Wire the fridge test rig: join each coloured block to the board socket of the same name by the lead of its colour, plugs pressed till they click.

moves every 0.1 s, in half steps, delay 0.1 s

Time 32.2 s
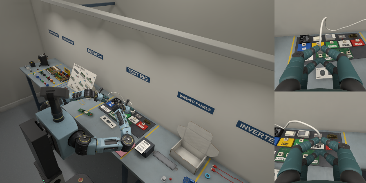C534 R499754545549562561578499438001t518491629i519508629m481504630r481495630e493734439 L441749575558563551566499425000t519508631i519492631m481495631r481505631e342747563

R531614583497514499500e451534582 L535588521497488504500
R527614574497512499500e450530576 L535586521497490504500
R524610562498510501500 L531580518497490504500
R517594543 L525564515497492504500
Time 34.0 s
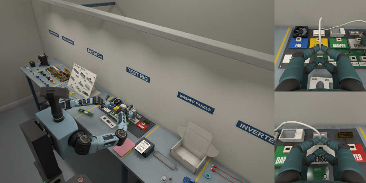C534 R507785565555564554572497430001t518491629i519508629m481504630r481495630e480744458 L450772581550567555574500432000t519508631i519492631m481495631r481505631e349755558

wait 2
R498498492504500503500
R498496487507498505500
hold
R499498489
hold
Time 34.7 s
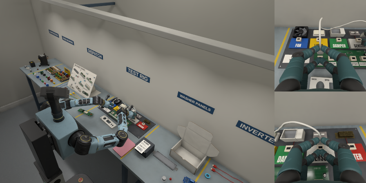C534 R507785564553564556572501431001t518491629i519508629m481504630r481495630e481745456 L450772581550567555574500432000t519508631i519492631m481495631r481505631e350755558

hold
hold
hold
R497502495501500502500
R496506493
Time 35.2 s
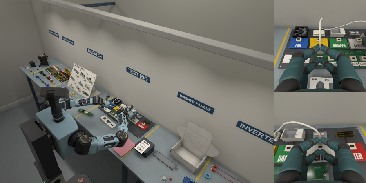C534 R507785563553564556572501431001t518491629i519508629m481504630r481495630e482745456 L450772581550567555574500432000t519508631i519492631m481495631r481505631e350755558

R494510492503498501500
R494512492 L499498498
R495514494
R497514495
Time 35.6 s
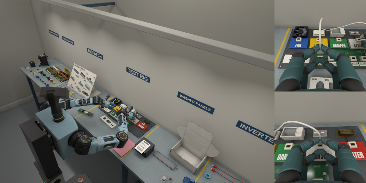C534 R507787562552564557573502431001t518491629i519508629m481504630r481495630e482746455 L450772581550567555574500432000t519508631i519492631m481495631r481505631e350755558

R498512496
R498512496
R498512496
R499512498
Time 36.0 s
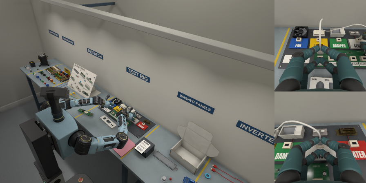C534 R506789562552564557573502431001t518491629i519508629m481504630r481495630e482747454 L450772581550567555574500432000t519508631i519492631m481495631r481505631e350755558

R499514498
R500516500
R500520500
R501522502
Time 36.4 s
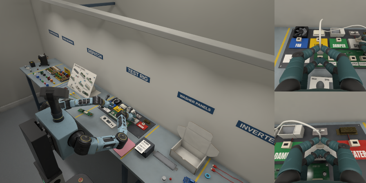C534 R506790562552563557573502431001t519491629i519509629m481504630r481495630e481748454 L450772581550567555574500432000t519508631i519492631m481495631r481505631e350755558

R503526501
hold
R502524499
hold
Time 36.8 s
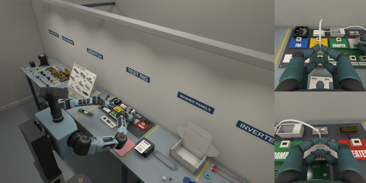C534 R506791562552563558573502431001t519491629i519509629m481504630r481495630e481748455 L450772581550567555574500432000t519508631i519492631m481495631r481505631e350755558

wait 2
R502508499499500503500t500521488i500470479m500467475r500533475
R499502498t500513493i500478487m500477484r500523484
R499500498500502500500t500499499i500497497m500498496r500502496
R498498496t500489502i500511502m500515501r500486501 L502500499
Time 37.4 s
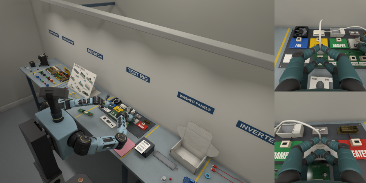C534 R506791562552562558573503431001t519491629i519509629m481505630r481495630e481749454 L450772581550567555574500432000t519508631i519492631m481495631r481505631e350755558

R488484486500500500500t500487502i500514502m500516501r500484501e503506488 L505504493e504496500
R481464474500498500500t500486503i500517503e509510473 L514510484501500497500
R478430460500494500500t500494501m500508501 L529514473501498497500
R484404450500490500500t500499500i500504500 L540520463500498496500
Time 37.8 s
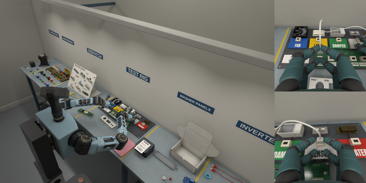C534 R505790561553563558573502431023t519479631i519519630m481518631r481482631e481749453 L451773581550567555574500432000t519508631i519492631m481495631r481505631e350755558

R502382454499484498500i500499500 L544530458500498496500
R520372463499480498500 L542542464
R533372473498478496500e538444464 L532550471501498497500
R536380478498478496500e533444468 L520556481
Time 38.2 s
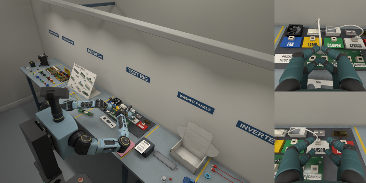C534 R504775555549562561577502436028t519478631i519523631m481521631r481479631e487747445 L458777576551566555574499433000t519508631i519492631m481495631r481505631e356758555

R529400481501482497500e526452476 L510550488
R519424484501486497500 L504540494
R508452489 L500524496
R504474494
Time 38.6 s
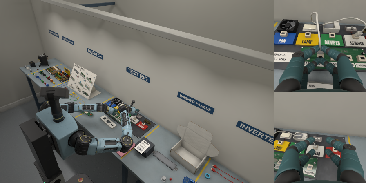C534 R509759552543562566583501444027t519478631i519522631m481521631r481479631e491739441 L460785573550566556575499434000t519508631i519492631m481495631r481505631e358761553

R501488497500498500500
hold
hold
hold
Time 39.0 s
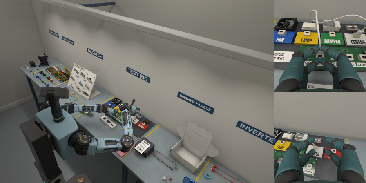C534 R510756551542562566584500446027t519478631i519522631m481521631r481479631e492738440 L461786573551566556575498434000t519508631i519492631m481495631r481505631e357761552

hold
L496502497502502499500
L493506495504502498500
L492510493
L492512493504502500500
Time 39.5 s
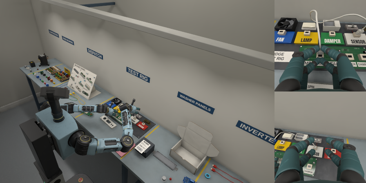C534 R510756551542562566584500446027t519478631i519522631m481521631r481479631e492738440 L460787573551565556575499433000t519508631i519492631m481495631r481505631e357761552

L495512494e496498502
L496512497
L497512499
L498512501
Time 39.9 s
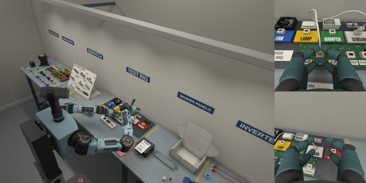C534 R510756551542562566584500446027t519478631i519522631m481521631r481479631e492738440 L460789572552564557574500433000t519508631i519492631m481495631r481505631e356762552

L498512501
L499514498
L499516498
L499518498
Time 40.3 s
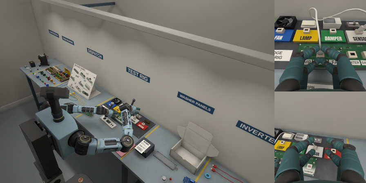C534 R510756551542562566584500446027t519478631i519522631m481521631r481479631e492738440 L460790572552564557574500433000t519508631i519492631m481495631r481505631e356762552

L500520500
L500524500
L501526502
hold
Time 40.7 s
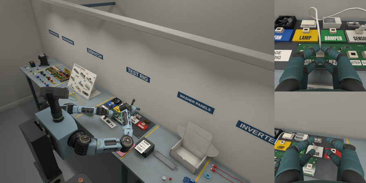C534 R510755551542562567584500446027t519478631i519522631m481521631r481479631e492738440 L460791572552563557574500433000t519508631i519492631m481495631r481505631e356763552

hold
hold
R501498502
R498488496 L498508501498500501500t500478487i500533477m500530477r500469477
R495472489 L497500499500500500500t500492495i500515491m500512491r500488491
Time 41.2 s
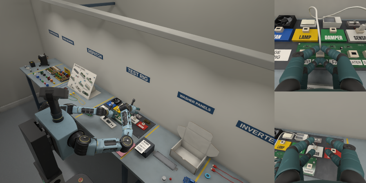C534 R510755551542562567584500446027t519478631i519522631m481521631r481479631e492738440 L460792572552563558574500433000t519508631i519492631m481495631r481505631e356763551

R489452478500498500500 L497498499t500508499i500494499m500490499r500510499
R485432469502498499500 L496494497t500513500i500487500m500483500r500517500
R481420465502496499500 L488478488t500514501i500484501
R479414461 L474456479500502500500i500485501m500489501
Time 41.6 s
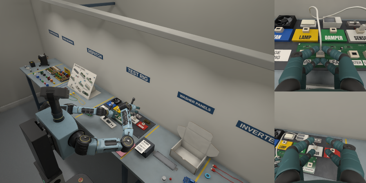C534 R509750549542562567585501447027t519478631i519522631m481521631r481479631e493736438 L460792573552563558574500433009t519514630i519489630m481489630r481511630e355763551

R481412460501496497500e511466481 L461422475501504497500t500503500i500494500e473480522
R479412461e510464484 L452394479501508497500i500499500e468468531
R481414460501496497500e510464484 L453370490503510496500t500499500i500502500e467456536
R479414461502498499500e507466488 L455360500504512498500e472450538
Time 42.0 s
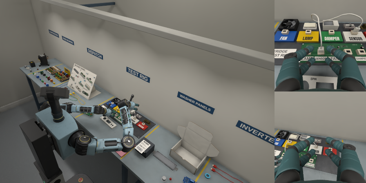C534 R506737543541560568586500448027t519478631i519522631m481521631r481479631e494731435 L455783570554562557573499432030t519523631i519476631m481479631r481522631e352761554

R481414460502498499500e507464488 L459354511504514498500
R482414462502498499500 L462352518504516498500
R482414462502496499500 L466350526503516496500
R482414462502496499500 L468350529503516496500e484438530
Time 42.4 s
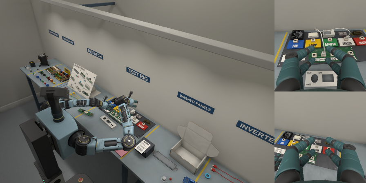C534 R503724537541559569586500449027t519478631i519522631m481521631r481479631e496726433 L449762570558561554568500427027t519522631i519478631m481479631r481522631e347754560

R479414461502496499500 L468350531503516496500e487436529
R481414460 L469352528503516496500t500501500i500499500m500498500r500501500e488436526
R482418462502498499500 L468358527503516496500
R482422464501498497500 L471366523503514496500
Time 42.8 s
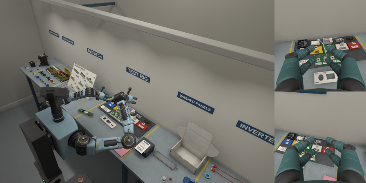C534 R500711532539559571587500451027t519478631i519522631m481521631r481479631e496721431 L445740575564559549562500421027t519522631i519478631m481478631r481522631e345744564

R484436472 L473390518504512498500
R488452479502498499500 L478418511
R493470486 L487450504
L492474502
